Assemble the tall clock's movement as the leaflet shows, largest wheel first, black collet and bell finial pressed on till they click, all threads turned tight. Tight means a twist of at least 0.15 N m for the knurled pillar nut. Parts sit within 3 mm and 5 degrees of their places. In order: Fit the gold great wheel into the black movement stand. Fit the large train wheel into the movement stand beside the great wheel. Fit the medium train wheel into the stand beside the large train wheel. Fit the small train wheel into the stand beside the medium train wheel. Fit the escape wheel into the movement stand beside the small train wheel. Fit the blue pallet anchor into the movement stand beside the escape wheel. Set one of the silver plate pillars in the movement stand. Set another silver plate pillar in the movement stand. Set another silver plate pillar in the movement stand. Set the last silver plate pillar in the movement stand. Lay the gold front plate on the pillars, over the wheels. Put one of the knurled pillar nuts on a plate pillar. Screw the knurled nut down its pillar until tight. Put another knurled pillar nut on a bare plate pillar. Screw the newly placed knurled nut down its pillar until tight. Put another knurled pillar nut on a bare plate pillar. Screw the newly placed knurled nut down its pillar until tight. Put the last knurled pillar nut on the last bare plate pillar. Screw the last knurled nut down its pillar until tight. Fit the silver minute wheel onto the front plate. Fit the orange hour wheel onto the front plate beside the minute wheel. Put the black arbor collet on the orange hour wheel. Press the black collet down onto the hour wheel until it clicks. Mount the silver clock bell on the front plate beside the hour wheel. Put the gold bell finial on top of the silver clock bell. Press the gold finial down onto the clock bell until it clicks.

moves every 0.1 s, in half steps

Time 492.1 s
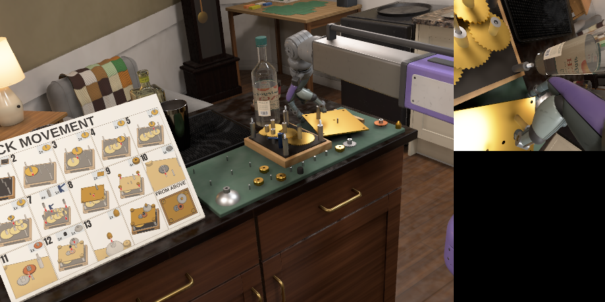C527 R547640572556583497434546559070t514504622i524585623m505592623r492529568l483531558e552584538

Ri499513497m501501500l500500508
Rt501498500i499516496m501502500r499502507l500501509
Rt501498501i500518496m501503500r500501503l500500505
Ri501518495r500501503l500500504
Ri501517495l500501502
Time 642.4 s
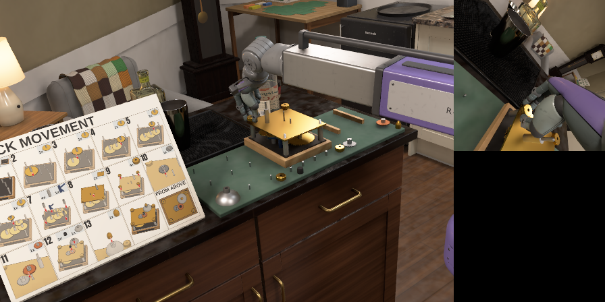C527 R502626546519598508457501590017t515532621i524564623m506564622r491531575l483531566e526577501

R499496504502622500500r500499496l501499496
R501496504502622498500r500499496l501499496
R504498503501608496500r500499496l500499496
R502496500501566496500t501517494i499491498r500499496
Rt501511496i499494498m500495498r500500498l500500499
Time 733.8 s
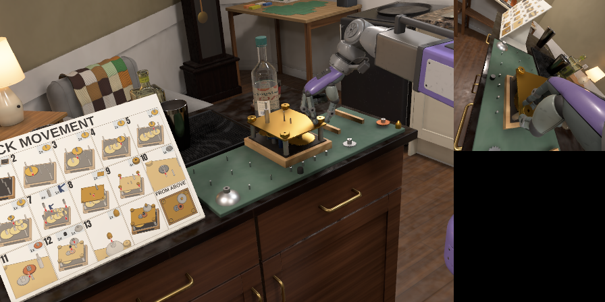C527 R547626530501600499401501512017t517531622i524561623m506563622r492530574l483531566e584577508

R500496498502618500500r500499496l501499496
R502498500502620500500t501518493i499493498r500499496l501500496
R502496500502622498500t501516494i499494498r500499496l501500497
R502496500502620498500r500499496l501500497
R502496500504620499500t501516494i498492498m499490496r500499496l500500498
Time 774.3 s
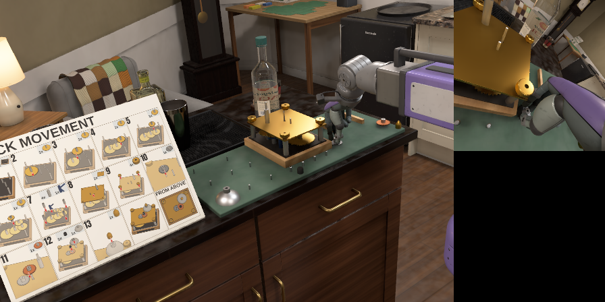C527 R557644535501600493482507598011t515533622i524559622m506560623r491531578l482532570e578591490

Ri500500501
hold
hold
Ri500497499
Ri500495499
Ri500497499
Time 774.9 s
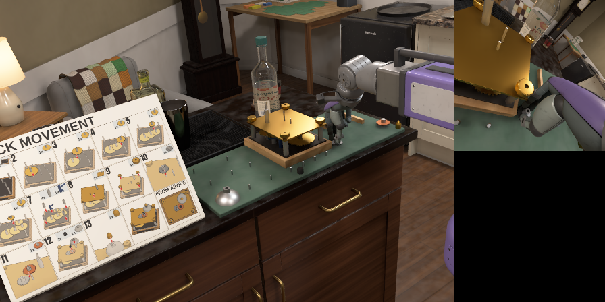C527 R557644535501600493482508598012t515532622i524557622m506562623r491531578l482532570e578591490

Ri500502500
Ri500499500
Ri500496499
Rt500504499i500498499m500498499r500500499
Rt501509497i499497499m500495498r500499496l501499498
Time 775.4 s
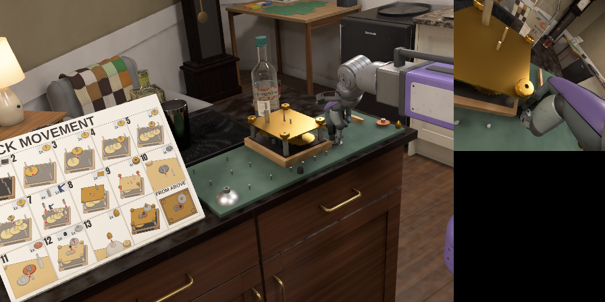C527 R557644535501600493482508598008t515534621i524554621m506561622r491531578l482532570e578591490

Rt501510497l502499496
Rt500505499r500499496
Rr500499496l502500496
Rr500499496l501499496
Rt500504499m500497499r500499496l501499496
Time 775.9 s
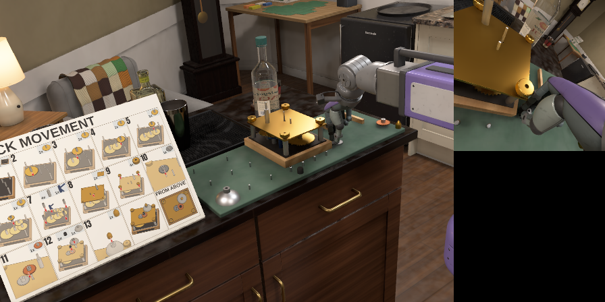C527 R557644535501600493482508598004t516538621i523553621m507559622r491530572l483531563e578591490

Rt500503499l501500498
Rt500501500m500499500r500500501l500501501
Rt500499500i500501500m500501500r500501502
Rl500500502
Rt500499500m500501500
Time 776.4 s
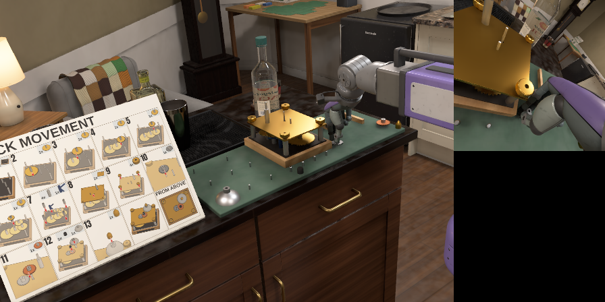C527 R557644535501600493482508598006t516536621i523554621m507560622r492530573l483531563e578591490

Rt500499500i500502501m500501500l500500501
Rt500497500i500503501m500503500
Rt500496500i500504501m500504500
Rt500497500i500503501r500500501l500500501
Rt500499500
hold
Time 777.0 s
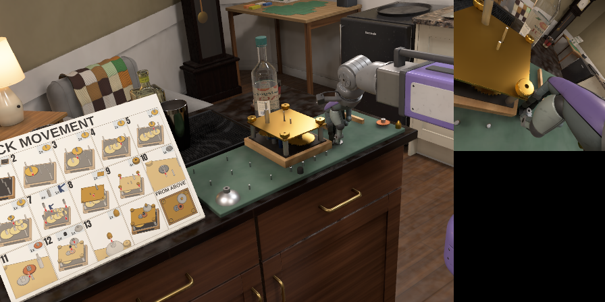C527 R557644535501600493482508598014t516533621i523558622m507565622r492530574l483531565e578591490

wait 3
R506498501
R508496501
hold
Ri500502500l500500501
Rt500499500i500505500r500500502l500501503
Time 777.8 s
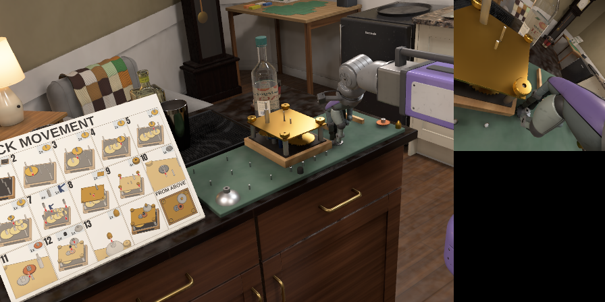C527 R558643536501600493482507598015t516533621i523560622m507565622r492530575l483531565e578590491

Rt500498501i500505501r500501502l500501504
Rm500500501r500501502
Ri500502500l500501502
Rt500499500r500500501l500501502
Rt500503500i501495499m500497500l500501502
Rt500505500i501494499m500494500
Ri500495499
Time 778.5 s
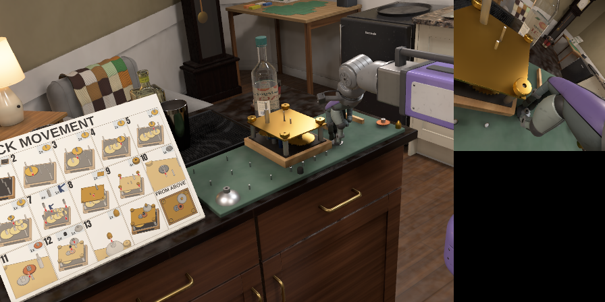C527 R558643536501600493482508598013t516533622i524560622m507562623r492531578l482532570e578590490

Rt499504500m500496500l500500501
Rt500501500
Rt500505498i499497499m499496498r500500497l500500499
Rt501508497i499495499m499495498r500499496l501499496
Rr500499496
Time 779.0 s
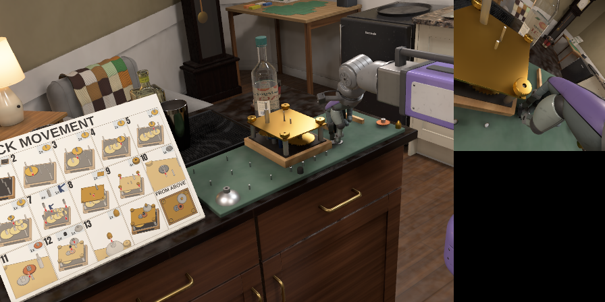C527 R558643536501600493482508598004t515537621i523557622m506556622r492531576l482532568e578590490

Rr500499496l502499496
Ri499496499r500499496l501500496
Rt501507498r500499496l501499496
Rr500499496l501499496
Ri500496499r500499496l501500496
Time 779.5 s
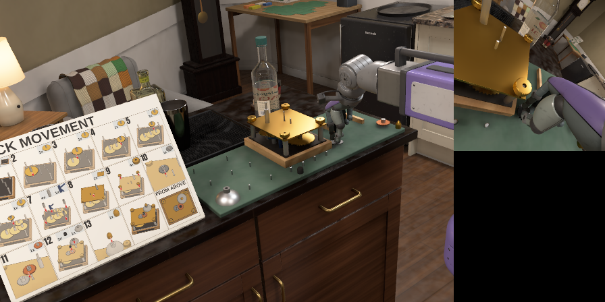C527 R558643536501600493482508598003t515538621i523556622m506556622r492529571l484530561e578590490

R502500498502500500500r500499496l500500497
R502500498506500501500r500499496l500500498
R502502498510500502500t500506498i499497499r500500496
R502502498510500502500t500505498i499498499m500499499
R502502498t500503499m500499500l500501502
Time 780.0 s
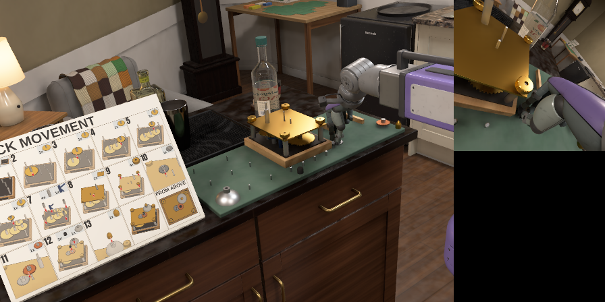C527 R558644535501600498482502598003t515538621i524556622m506556622r492528566l483530557e579592488

Rt501504499r500501500l500501503
Rt501506498i499496499m500497499r500501499
Rt501507498r500501498l501500500
Rr500500497
R502500500r499500497l501500499
hold
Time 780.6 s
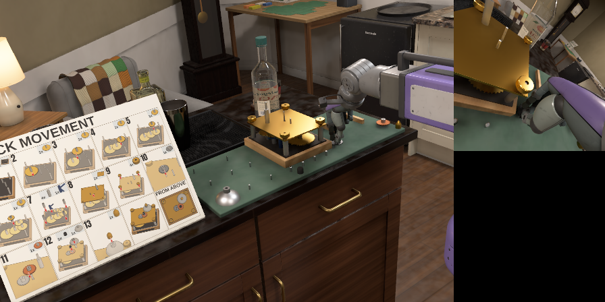C527 R558644535500600498482502598003t515538621i523556622m506556622r492529565l483531558e579592488

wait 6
Rt501506498m500498500l500500501
hold
hold
R504498501
R504496501
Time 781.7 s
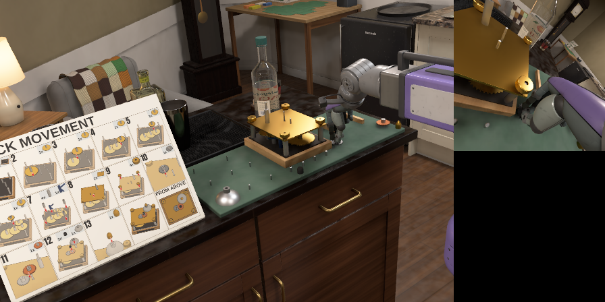C527 R558644536500600498482502598003t515538621i523556622m506556623r492529565l483531558e579592488

R504494501
R506490501
R506488501
R504488501
R502492500
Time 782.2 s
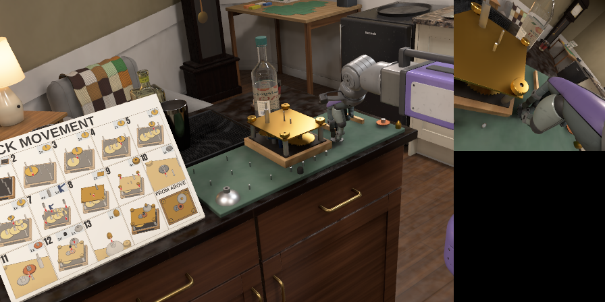C527 R559642536500600498482502598003t515538621i523556622m506556623r492529565l482531558e579590488

R502494498
hold
hold
R502498500
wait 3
R502482498
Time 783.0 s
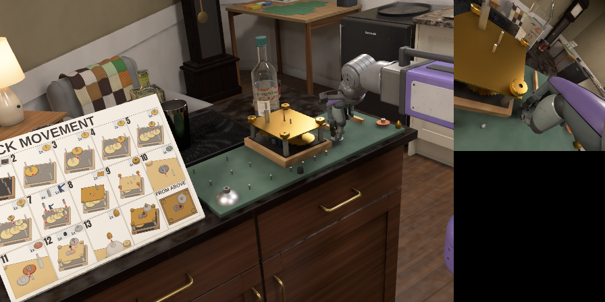C527 R559640536500600498482502598003t515538621i523556622m506556623r492529565l482531558e579589488

R502462498
R502440498500502500500
R502426500500504500500
R492420501500506500500
R480424499500510500500
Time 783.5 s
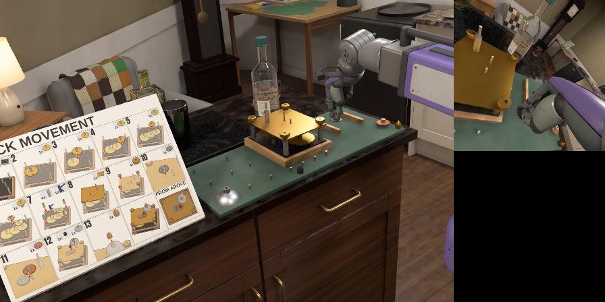C527 R558625536500600498485502599003t515538621i523556622m506556623r492529565l482531558e578578488

R468446499500520498500
R462468498500530498500
R454484498503536496500
R447492499503538496500t501505498m500497498r500500499l501500502
R441496498501538496500
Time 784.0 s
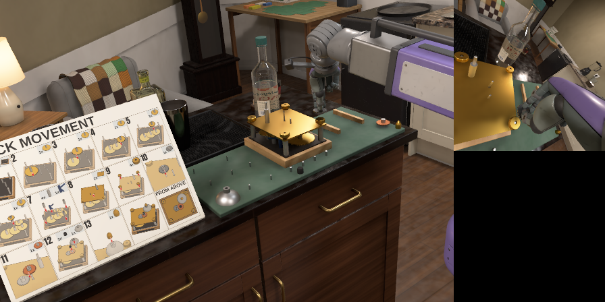C527 R546619536502600499513500599003t515538621i523556622m506556623r492529565l483531558e562572488

R439498498500538498500
R443498499501538496500
R447500499501536496500
R456500499501532496500
R462500498500528498500
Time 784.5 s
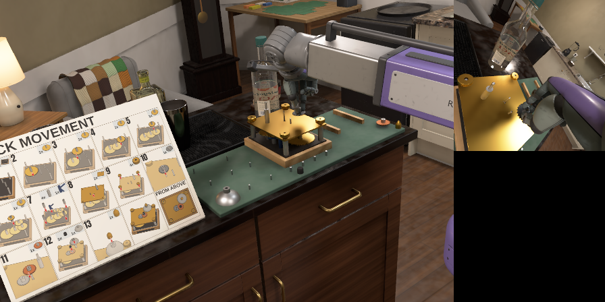C527 R532619536505600499543499590003t515538621i523556622m506556622r492529565l483531558e540572491

R472500499500518498500
R480500499500508500500
R488500498500502500500
R494500499
R498500500
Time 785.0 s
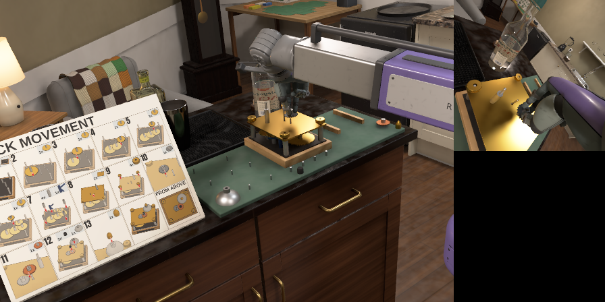C527 R528620536506600498549499587003t515538621i523556622m506556622r492529565l483531558e533572492

hold
hold
R502498498
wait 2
R502500498499502504500
R502502498499502508500
R502506500
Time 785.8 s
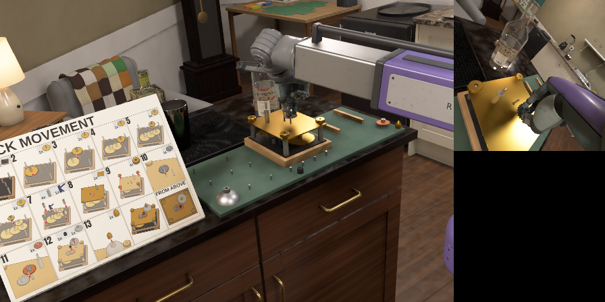C527 R528620536503600498549501587003t515538621i523556622m506556622r492529565l483531558e534572493

R502510500
R502510498
R502506498
R502502498
hold
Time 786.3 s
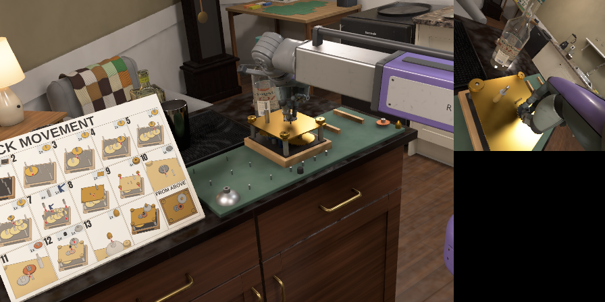C527 R528622536502600498549501587003t515538621i523556622m506556622r492529565l483531558e534574493

R502500498
hold
hold
hold
R502508498
R502516498
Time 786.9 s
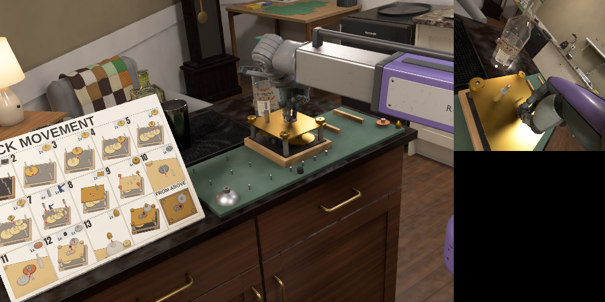C527 R528624535502600498549501587003t515538621i523556622m506556622r492529565l483531558e534575493

R502514498
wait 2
Rt500504499i499497499m500499499l501500501
Rt500501500i500499500m500499500r500500499l500500501
Rt500499500i500501500m500501500r499500500l499500500
Rr499500500l501500500
R502498500t500499500i500501500m500501500r501500500l501500500
Rt500499500i500501500m500501500r501500500
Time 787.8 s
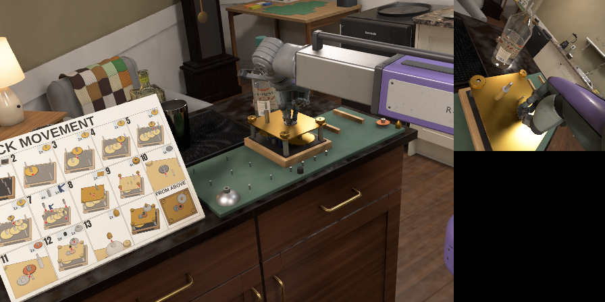C527 R528625535502600498549501587006t515536621i523558622m506557622r492529566l482531558e534576493

Rt500497500i500503501m500503500
Rt500496500m500503500
Rt500497500
Rt500499500i500501500m500503500r499500503l500500502
Ri500502500r499500505l499501505
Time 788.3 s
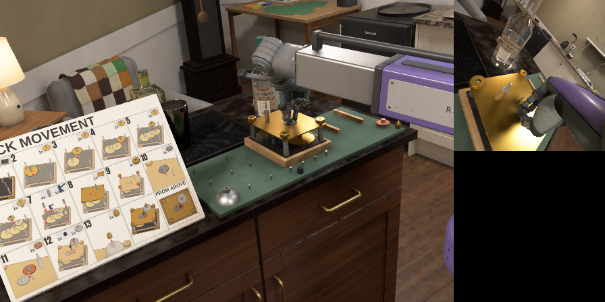C527 R528625536502600498549501587013t514533621i523561623m506561622r492529567l483531558e534576493

Rt501498500i500504500m500504500r500499506l500500505
Rr500500505l500501509
Rr500502506l500501508
Rr500501503l500501502
Rr500501502l500501502
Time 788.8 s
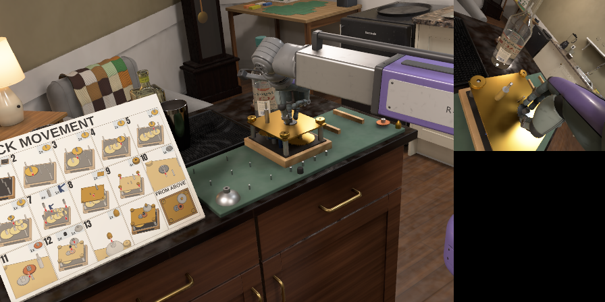C527 R528625536502600498549501587019t515531621i523565623m506565622r492530577l482532569e534576493

Rr499501502l500501502
Rl500500503
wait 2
R512482500
R524468504t500497500i500503500m500503500
R556472515502496502500t500493500i500507500m500507500
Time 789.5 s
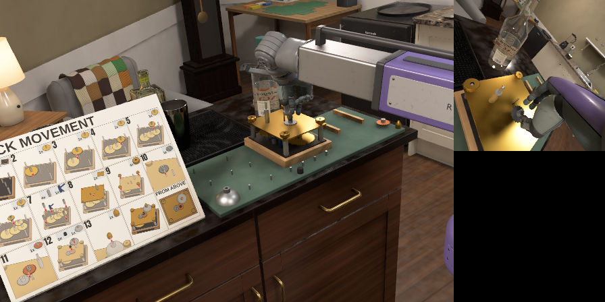C527 R530621536502600498549501587022t515529621i523566623m506566622r491531578l481532570e536574493

R589486525502494502500t500490500i500509500m500510500
R611494530502494502500t500489500i500510500m500510500
R614496533502494500500
R614498533502494500500
R614498533502496500500
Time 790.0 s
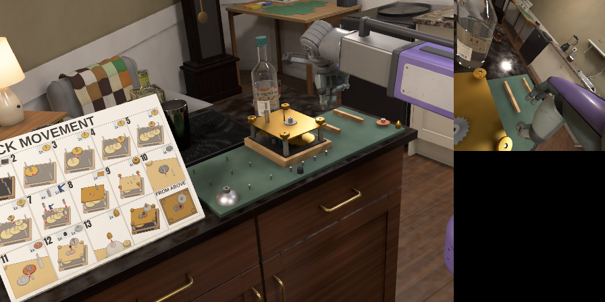C527 R557621545501600499544501590046t515517621i523578623m506578623r491531579l481532570e560573497

R616500531502496500500
R614502533502494500500
R605510529
R589520525502496500500
R572530520
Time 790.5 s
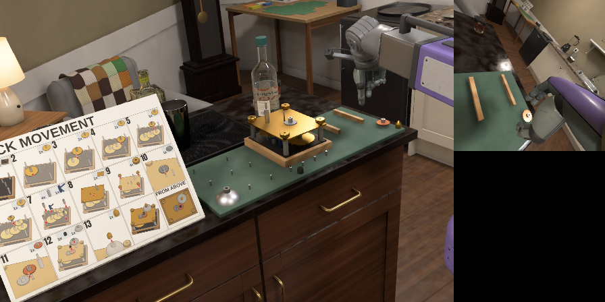C527 R583624552500600500540500592046t515517621i523578623m506578623r491531579l481532570e583575502

R560538516
R549544512500498500500
R543546511
R533540508
R524528504
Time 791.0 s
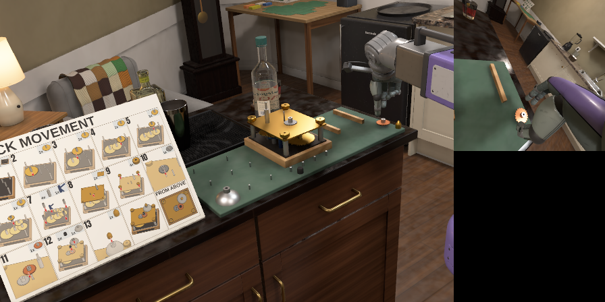C527 R593635555500600500539501592046t515517621i523578623m506578623r491531579l481532570e593584505

R516516503502500500500
R510508502
hold
R502500498
hold
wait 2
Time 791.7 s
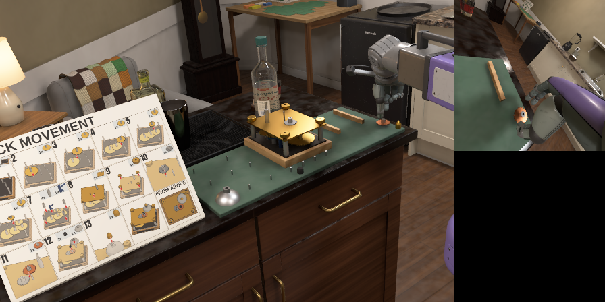C527 R595636556499600500539500592046t515517621i523578623m506578623r491531579l481532570e595586505

R508516499
R511530498498500498500
R511536498
R504530499
R502520498
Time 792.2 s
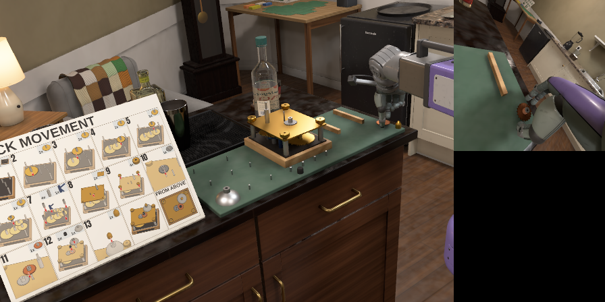C527 R596644556501600500539500592046t515517621i523578623m506578623r491531579l481532570e596592505

R502512498
hold
R502502500
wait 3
R500498498
R498498498
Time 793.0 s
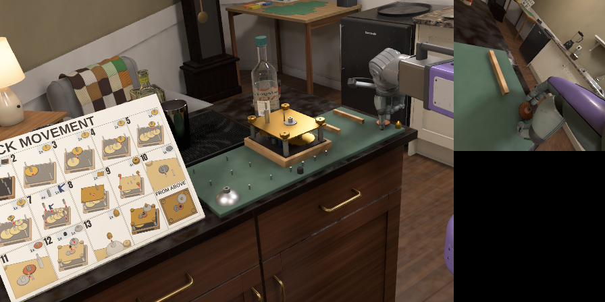C527 R596645556501600500539500592046t515517621i523578623m506578623r491531579l481532570e596593505

hold
R500498500
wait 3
Rt500503500i500497500m500497500
Rt500506500i500495500m500496500
Rm500496500
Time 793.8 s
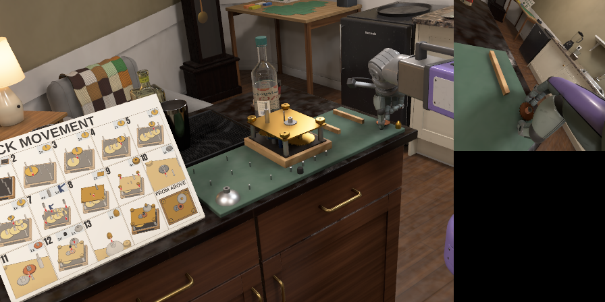C527 R596645556501600500539500592039t515521621i523574623m506575623r491531579l481532570e595593505

Ri500497500m500496500
Rt500503500i500497500m500496500
Rm500496500
Rt500503500i500498500
Rt500499500m500501500
Rt500504499i500501500m500498499r500500498l501500499
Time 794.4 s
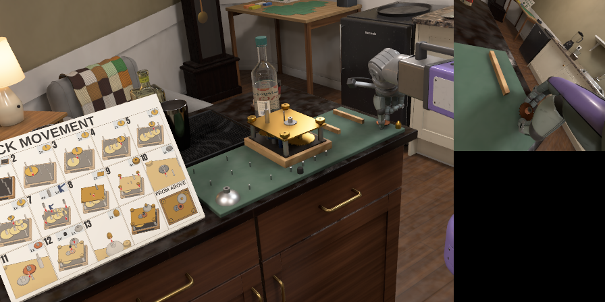C527 R596645556501600500539500592033t515523622i523571623m506571623r491531579l481532570e595593505

Rt500509498i500498500m500496499r501499496l502499497
Rl502499496
Ri500497500m500495499r500499496l502499496
Ri500496500m500493499r500499496l502499496
Rr500499496l501499496
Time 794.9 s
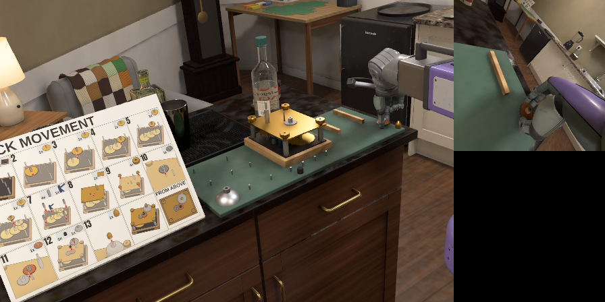C527 R596645556501600500539500592030t515525621i524570623m506571623r492530574l484530565e595593505

Rr500499496l501499496
Rt501508498i499497499m500494498r500499496
R502498498r500499496l500500498
R502496498r500499496l500501498
R500490498
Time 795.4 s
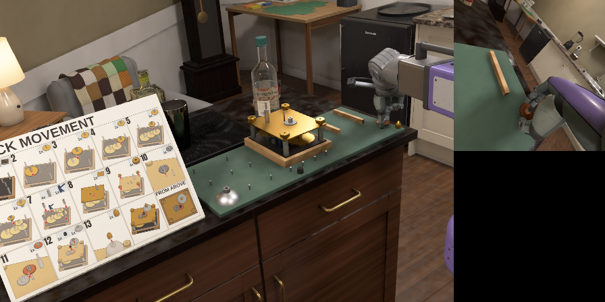C527 R596645556501600500539500592030t516525621i523570623m506570623r492528569l483530560e596593505

R500486498r500500496l500501498
R500486498
R498486498
R498490498r500500497
R498494498
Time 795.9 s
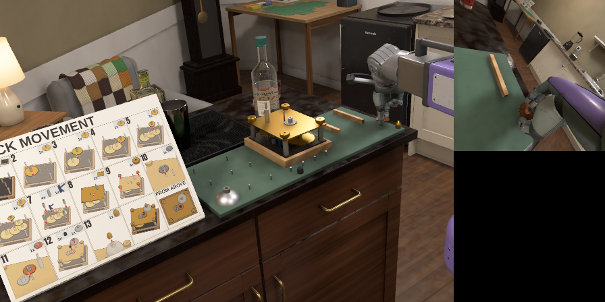C527 R595642556501600500539500592030t516525621i523570623m506570623r492528565l483531557e595591505

hold
hold
hold
R490482496
R475462494500502500500
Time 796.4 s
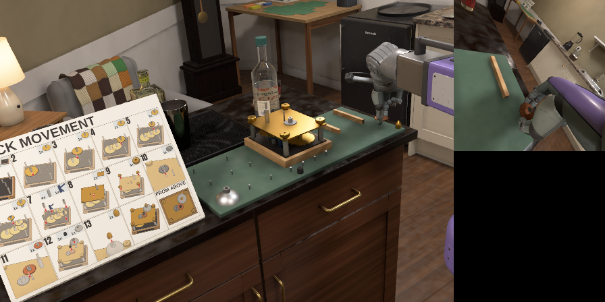C527 R593640555501600500539500592030t516525621i523570623m506570623r492528564l483531557e594590505

R457440489500506500500
R445426487500508500500
R436420485500508498500
R430422484500508498500
R420436483500510500500
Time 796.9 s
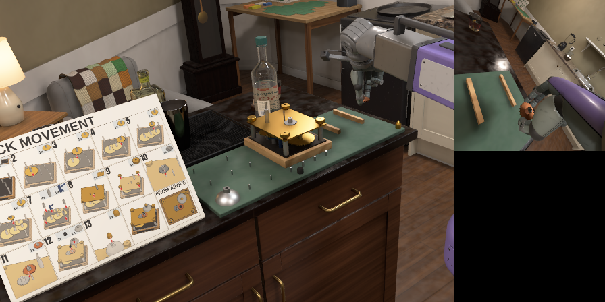C527 R578622552502600500545499589030t516525621i523570623m506570623r492528564l483531557e580576503

R410452481500514500500t499508498r499501498
R402472480500516498500
R398488479500516498500
R396496479500516498500
R396498479498516498500
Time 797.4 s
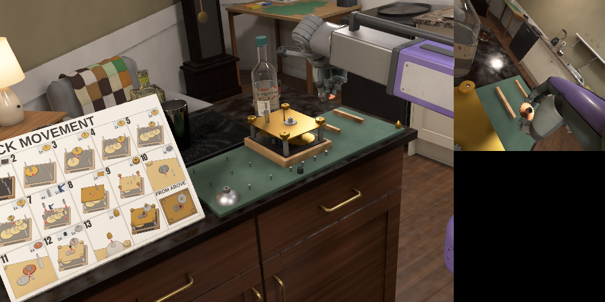C527 R552617547504600500558498582030t515525621i523570623m506570623r492529564l483531557e555570502

R396498479498516500500
R400498479498516500500
R410500479500516500500
R418500482500514498500
R441500486500510500500
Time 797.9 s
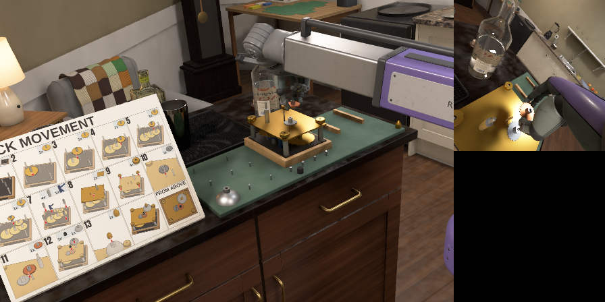C527 R528617542505600500568497573030t515525621i523570623m506570623r492529564l483531557e529571501

R463500492
R483500495
R492500497500500500500t501508499m500494498l501500500
R498500498
hold
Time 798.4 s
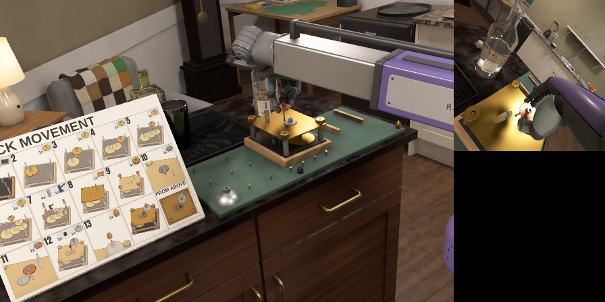C527 R524618541505600499569497572030t515525622i523570623m506570623r492529564l483531556e523571501

hold
R502498498
hold
hold
R502498500498500502500
R500500502497500504500
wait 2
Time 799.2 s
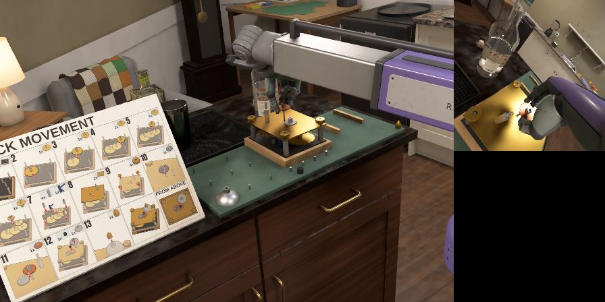C527 R524619542504600498569499572030t515525622i523570623m506570623r492529564l483531556e524571502

R502498500
hold
R502498498498500502500
R502498498
hold
hold
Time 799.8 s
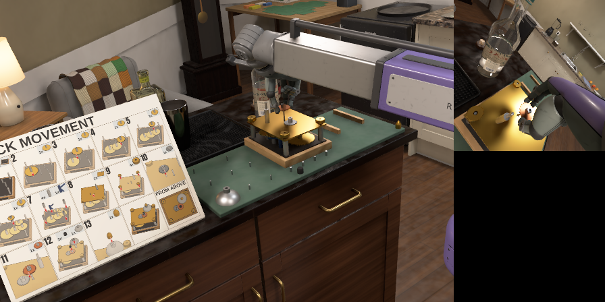C527 R524619542503600497569500572030t515525622i523570623m506570623r492529564l483531556e524571503

R503498496
R503500496502500500500
R503504496
R502506498
R502506498
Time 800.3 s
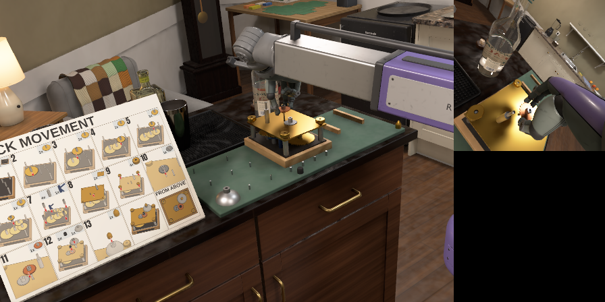C527 R524620542503600498569500572030t515525622i523570623m506570623r492529564l483531556e524572502

hold
R502502498
hold
hold
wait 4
R503498496
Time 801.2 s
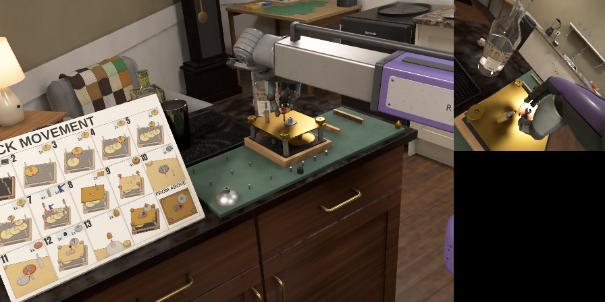C527 R524621542503600498569500572030t515525622i523570623m506570623r492529564l483531556e524573502

hold
hold
hold
R502508498
R502520498
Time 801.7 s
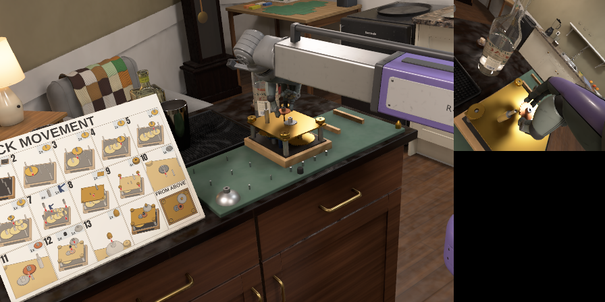C527 R524622542503600498569500572030t516525622i523570623m506570623r492529564l483531556e524573502

R502526498
R502522498
R502512498500500500500
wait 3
Rt500504499i500499500m500497499r500500499
R502496498t499500500i500499500m499500500r500500501l501500500
Rt500499500i500501500m500501500r499500500l499500500
